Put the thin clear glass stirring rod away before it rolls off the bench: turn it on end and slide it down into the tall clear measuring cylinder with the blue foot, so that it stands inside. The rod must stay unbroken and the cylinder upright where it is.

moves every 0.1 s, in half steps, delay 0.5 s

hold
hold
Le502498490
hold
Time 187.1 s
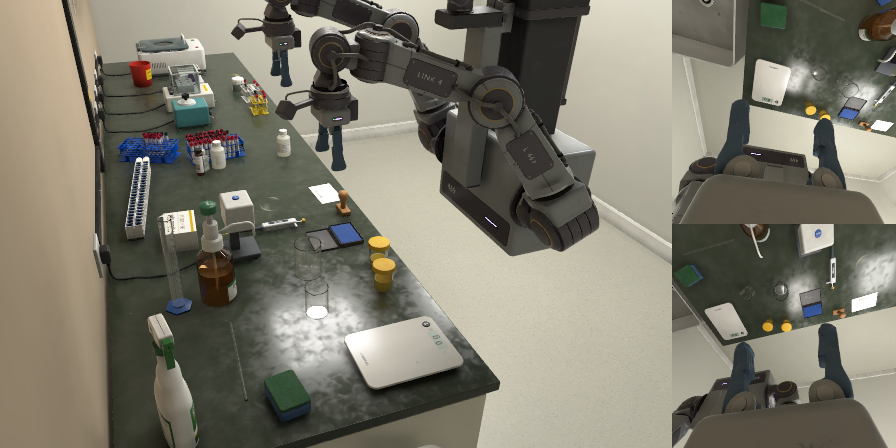C531 R469594559500600500465500594072e532570572 L498604476500600500465500594072e565574473

Le501498478
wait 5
B500500497
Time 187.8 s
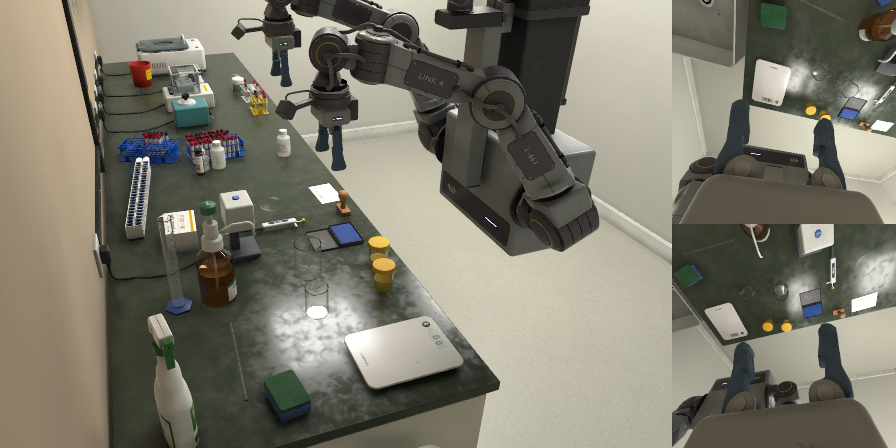C531 R469594559500600500465500594072e532570572 L498604476500600500465500594072e565574470

B500500489
B500500478
B500500466
B500500455
B500500445
B500500437
B500500430
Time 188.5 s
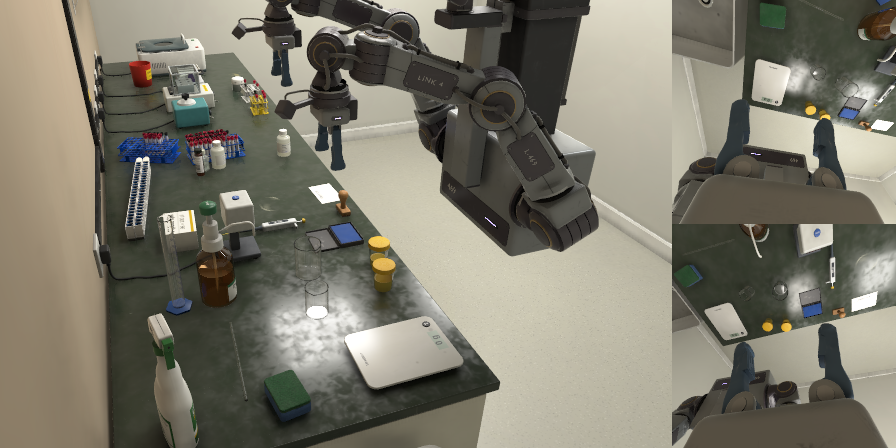C531 R470594562500600500467500594072e534570573 L498604477500600500467500594072e563574471

B500500424
B500500420
B500500417
B500500416
B500500417
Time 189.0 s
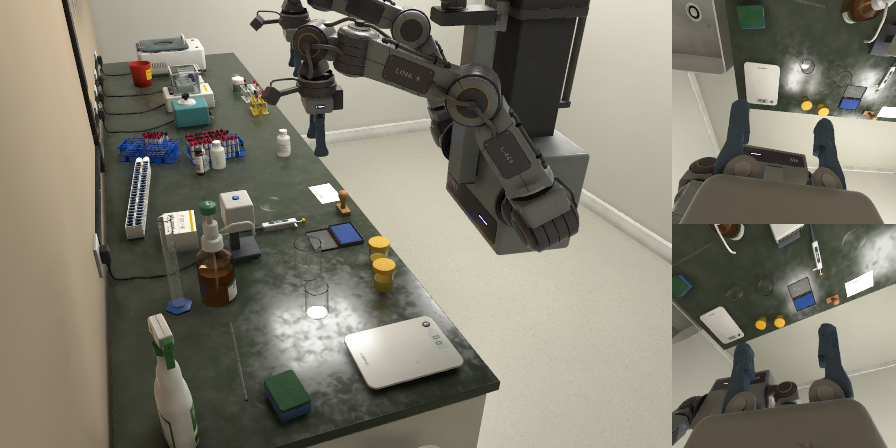C531 R479594583500600500484500599072e545570584 L491604495500600500485500599072e553574478

B500500419
B500500423
B500500429
B500500436
B500500445
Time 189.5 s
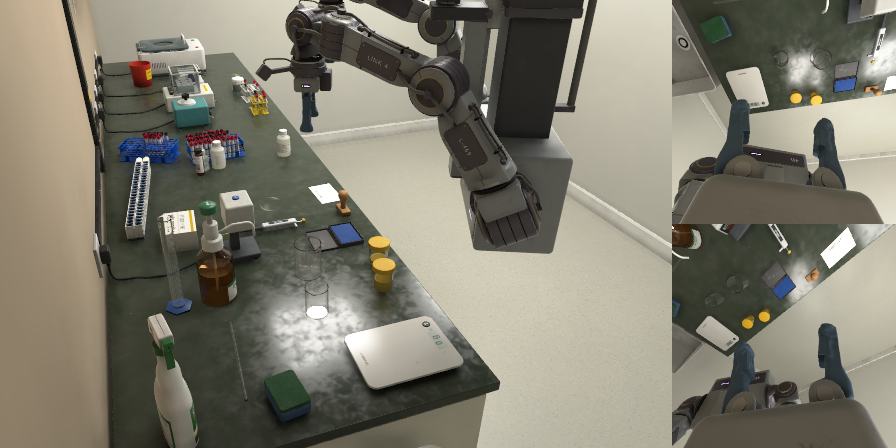C531 R504594616500600500516500599072e564570595 L487604529500600500517500599072e541574491

B500500454
B500500465
B500500476
B500500487
hold
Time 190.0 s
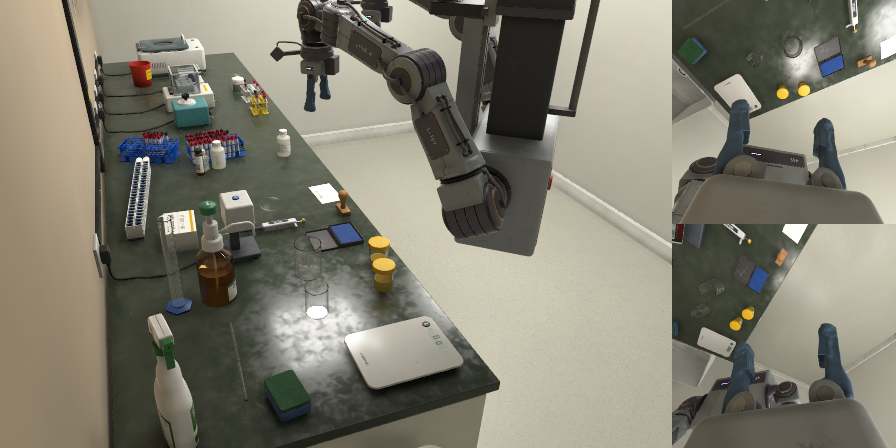C531 R529594635500600500540500592072e583570599 L491604554500600500540500592072e535574504

hold
L499502497500500500494 B500500500
L488514488
L476530476500502500488
L457550456500506500500
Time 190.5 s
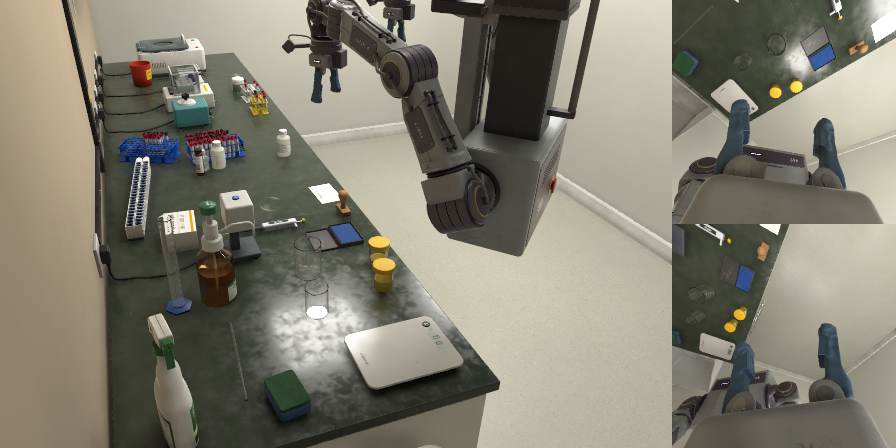C531 R538594639500600500547500588072e589570600 L494604562500600500547500588072e534574508

L444566441502512501493
L434580429502518501500
L428586422503524499493
L427590420503528499500
L425590419503528499492
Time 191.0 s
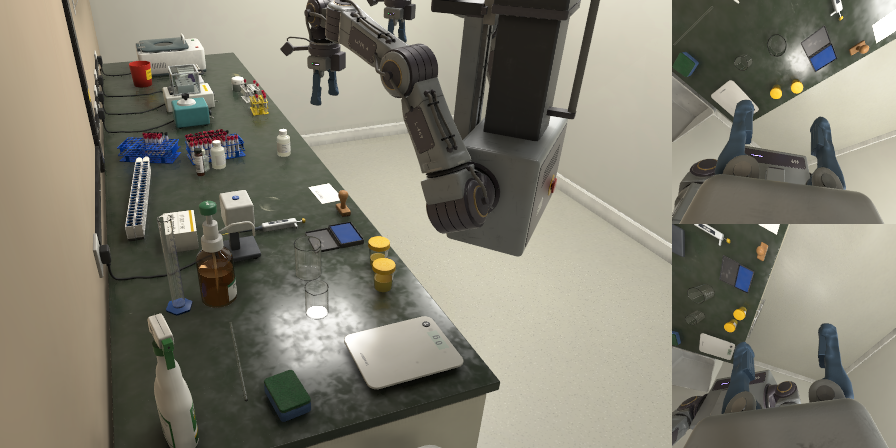C531 R538594639500600500547500588072e589570600 L491608559500600500548500588060e533573506

L427592420502528501500
L427592420504530502492
L429594421504530502500
L429596421502530501492
L430600423502530501500
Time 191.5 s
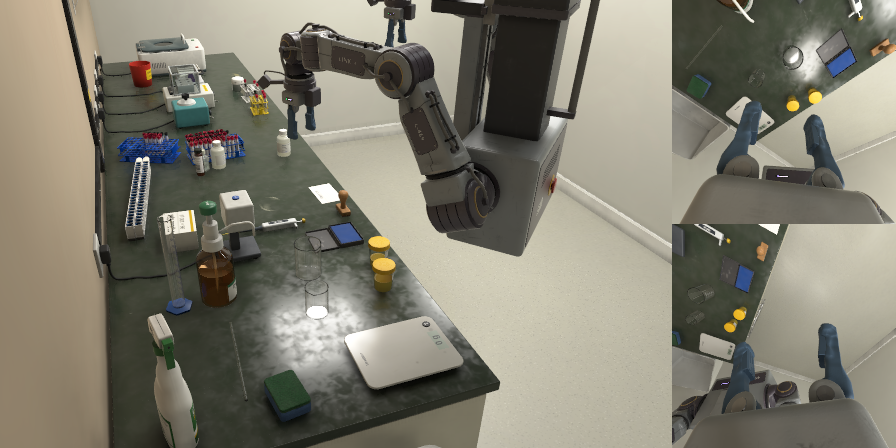C531 R538594639500600500547500588072e589570600 L477624544501600502560498580047e529572500

L432604424501530503492
L436606428504530502500
L439610432504530502493
L442614435504532502500
L445618439501532503500
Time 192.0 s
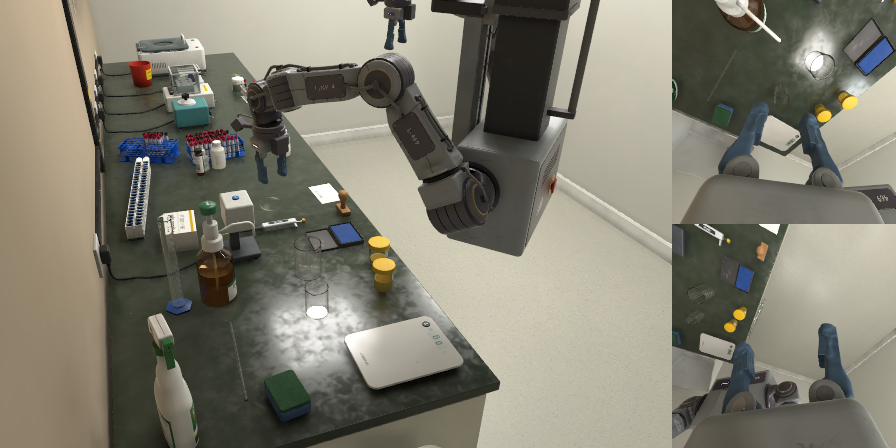C531 R538594639500600500547500588072e589570600 L461646526502600504577496563030e519578499

L451622444501532503500
L455626450501528503500
L462632458502522501500
L469634466502516501500
L479628475
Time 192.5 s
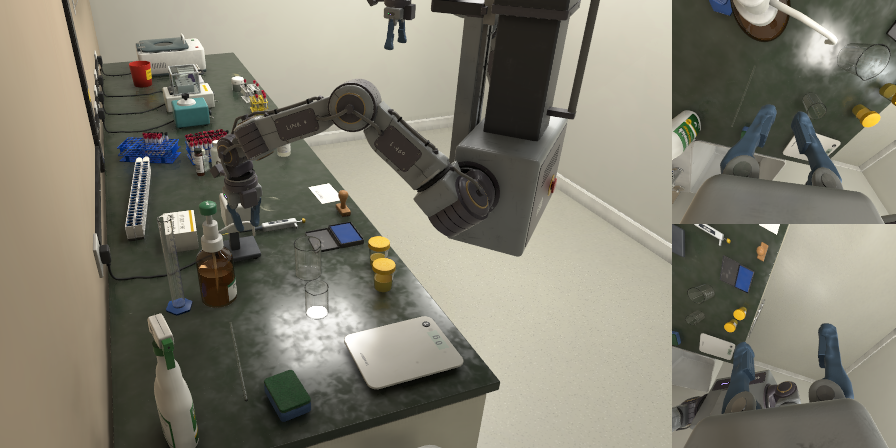C531 R538594639500600500547500588072e589570600 L449667513503600506588494547019e505591496

L485616484
L491590491
L495564497
L496536500
hold
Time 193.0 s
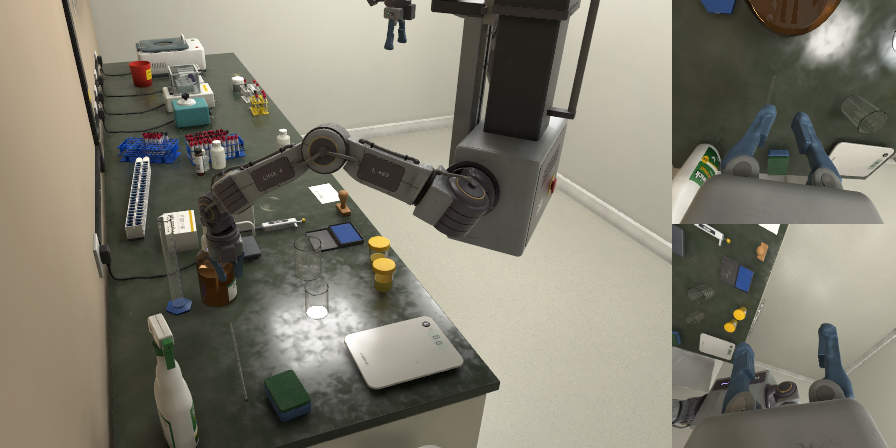C531 R538594639500600500547500588072e589570600 L441694504505600506595494531019e494613492

hold
hold
hold
L500516500
L501532498
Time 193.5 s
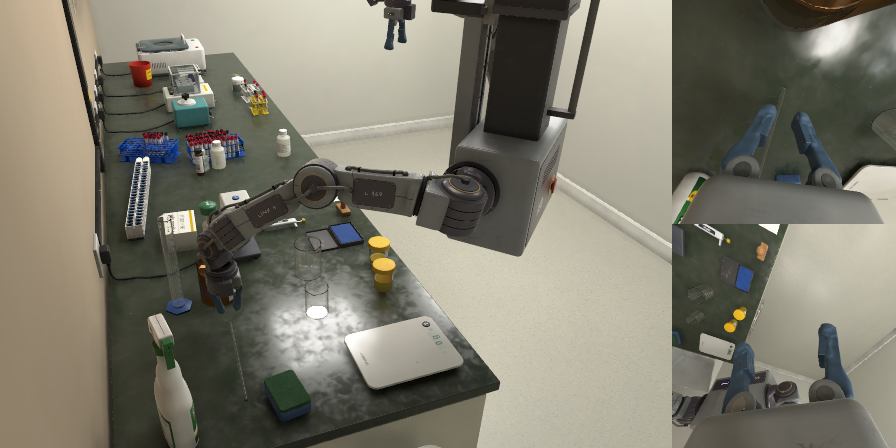C531 R538594639500600500547500588072e589570600 L440710502504600507595494530019e492624491

L501548498
L501554498
L500550500
L500544500
L500532500
L500524500
